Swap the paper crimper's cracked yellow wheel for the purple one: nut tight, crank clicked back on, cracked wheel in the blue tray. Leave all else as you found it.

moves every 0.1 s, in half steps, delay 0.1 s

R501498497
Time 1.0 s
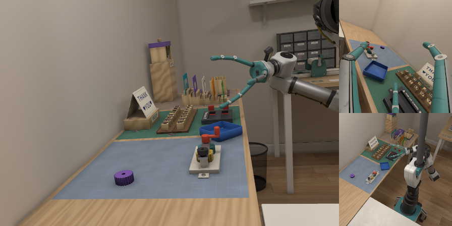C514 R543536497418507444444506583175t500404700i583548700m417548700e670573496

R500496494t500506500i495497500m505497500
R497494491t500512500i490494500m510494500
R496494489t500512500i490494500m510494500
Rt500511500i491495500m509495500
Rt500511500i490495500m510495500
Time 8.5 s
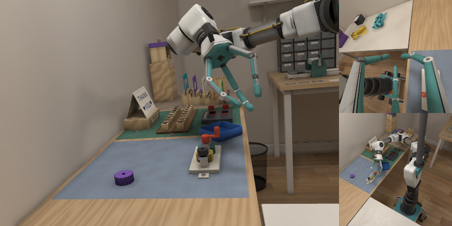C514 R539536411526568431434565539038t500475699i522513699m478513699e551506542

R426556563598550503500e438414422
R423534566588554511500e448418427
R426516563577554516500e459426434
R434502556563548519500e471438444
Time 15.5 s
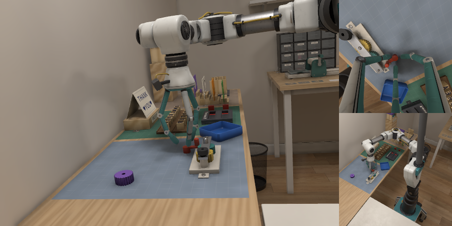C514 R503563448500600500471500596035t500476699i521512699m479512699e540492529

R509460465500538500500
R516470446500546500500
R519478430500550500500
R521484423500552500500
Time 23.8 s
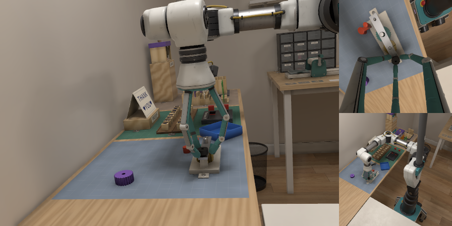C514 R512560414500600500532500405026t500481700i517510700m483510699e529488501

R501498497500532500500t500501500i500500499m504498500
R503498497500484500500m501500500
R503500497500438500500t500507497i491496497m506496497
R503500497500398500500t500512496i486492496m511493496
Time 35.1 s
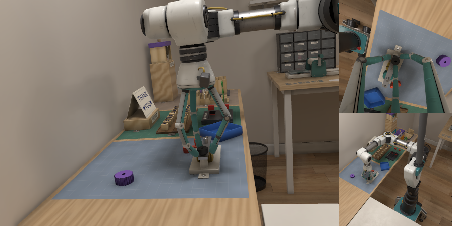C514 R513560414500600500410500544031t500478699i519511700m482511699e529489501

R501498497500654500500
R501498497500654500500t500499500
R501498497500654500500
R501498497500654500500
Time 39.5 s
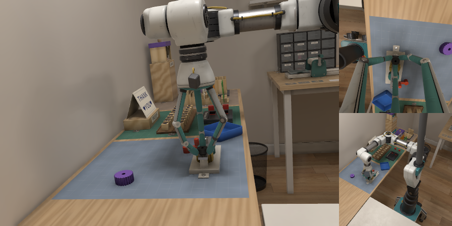C514 R513560414500600500413500549020t500483699i514509699m485508699e529489501

R501498497500348500500t500512496i487489494m516493494
R501498497500348500500t500513496i485489494m518492494
R501498497500348500500
R501498497500348500500
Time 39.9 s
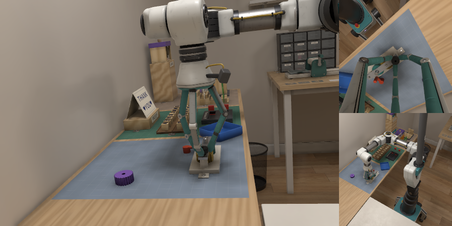C514 R512560414500600500405500469020t500484699i514508699m486508699e529489501

R501498497500372500500
R501498497500416500500
R501498497500458500500
hold
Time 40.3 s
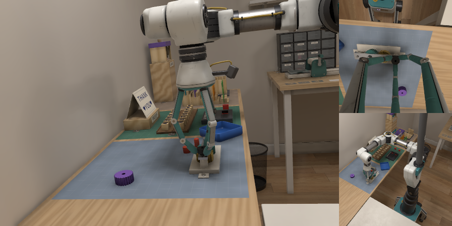C514 R512559414500600500443500418020t500484699i515508699m486508699e529489502

hold
Ri484489493m517491493
Rt500510497i488491495m513493495
R501498497502506499500t500503499i496497499m504498499
R501498497502518499500t500499500i501500500m500501500
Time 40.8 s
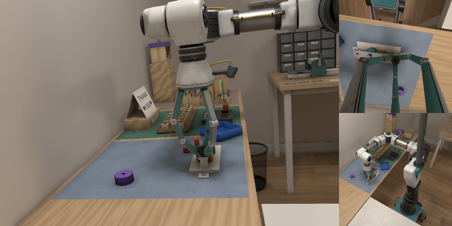C514 R512560414500600500446500416020t500483699i515508699m486508699e529489502

R501498497500556500500t500499500i501501500m499501500
R501498497501598502500t500498500i501501500m498501500
R501498497501630502500t500498500i502502500m498501500
R501498497500644500500t500497500i503502500m497501500
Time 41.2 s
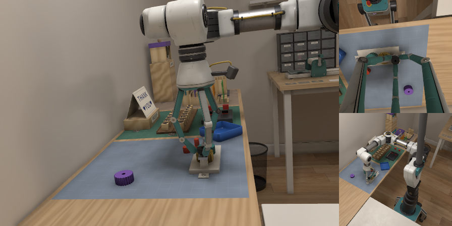C514 R512559414500600500422500438025t500481699i517509700m484509700e529489501

R501500497500648500500
R502500499500648500500m498501500
R502498499500648500500
R504498499500648500500e501494502
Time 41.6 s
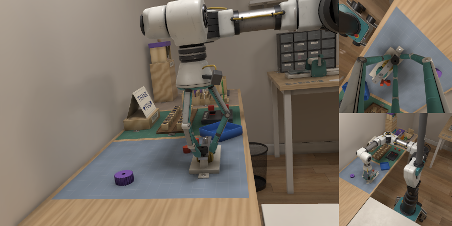C514 R512560414500600500401500512031t500478699i520511700m481511700e529489501

R503498497500650500500
R501498497500650500500
R501498497500650500500
R499498498500648500500
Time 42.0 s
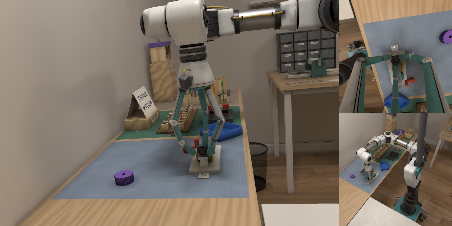C514 R513559414500600500441500581031t500478699i520511700m481511700e529489501

R502498499500648500500
R501498497502648499500
R501498497502650499500
R501498497502650499500
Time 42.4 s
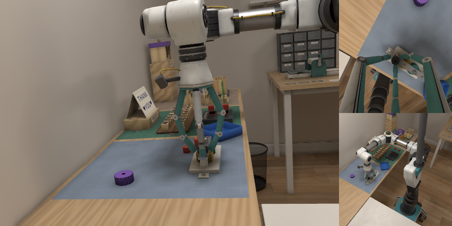C514 R512559414500600500517500598031t500478699i520511700m481511700e529488502

R501498497501650502500
R502498499501648502500
R501498497501648502500
R501498497500650500500
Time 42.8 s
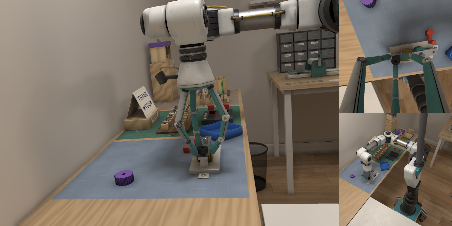C514 R512559414500600500583500555031t500478699i520511700m481511700e529488501

R501498497500650500500
R501498497500650500500
R501500497500648500500
R501500497500648500500
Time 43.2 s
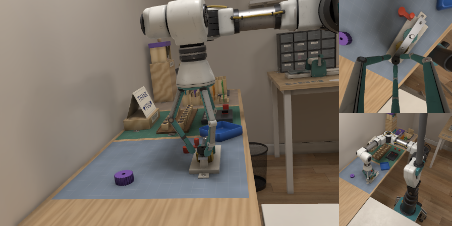C514 R512559414500600500597500477031t500478699i520511700m481511700e529488501

R501500497500650500500
R501498497500648500500t500503500i497499500m503499500e500494500
R502498499500628500500t500505500i495498500m505497500
R501498497500602500500t500505500i495498500
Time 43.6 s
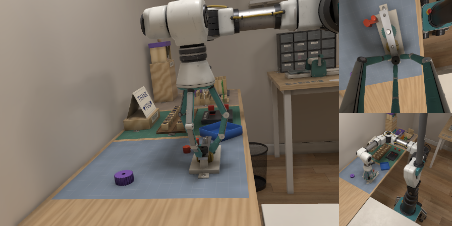C514 R512560414500600500551500414028t500480699i518510700m482510700e529488501

R502498499500566500500t500505500i495497500m505497500
R501498497500532500500t500501499i497499499m502499499
R501498497500482500500t500506498i490496497m508494497
R503498497500438500500t500511496i484492494m514490494
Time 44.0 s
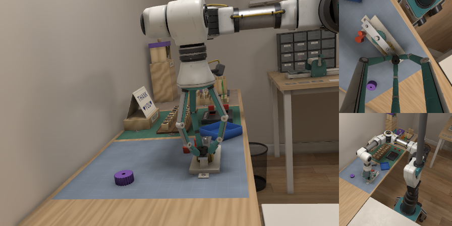C514 R512559414500600500517500402023t500482699i516509700m485509700e529487501

R501498497500398500500t500514495i481490492m518489492
R501498497500374500500m518491493
R501498497502360499500i484489493
R501498497500354500500
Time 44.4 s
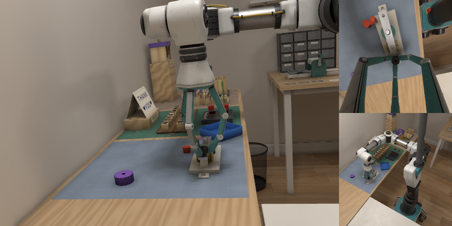C514 R512560414500600500565500424020t500484699i514509699m485507699e529487502

R501498497500352500500i484488493
R501498497500352500500
R501496497500352500500
R501496497501352502500
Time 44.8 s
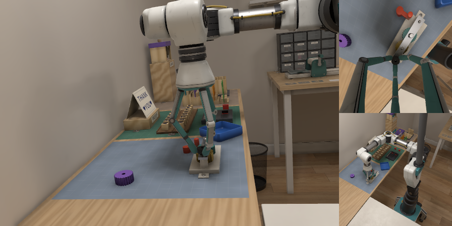C514 R512560414500600500600500493020t500484699i514509699m485507699e529488501

R501496497500352500500m519492493
R502498499500352500500
R502498499500352500500
R502498499500352500500
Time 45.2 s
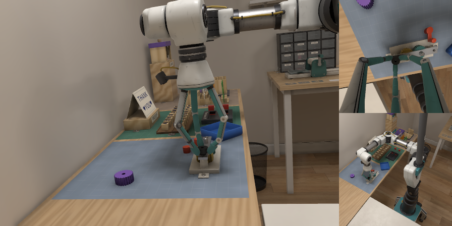C514 R512560414501600500574500567020t500484699i514509699m486508699e529488501

R502498499501352502500
R501498497500352500500
R501496497500350500500t500508498i490491496m514496496
R499496498500350500500m514496495
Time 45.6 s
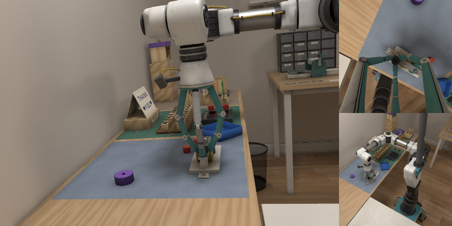C514 R513559414500600500503500600020t500484699i514509699m486508699e529489501

R499498498500352500500m514495495
R501498497500352500500t500509497i489491495m515494494
R501498497500352500500t500511497i487490495m517493494
R501496497500352500500t500512496i485489493m518493493
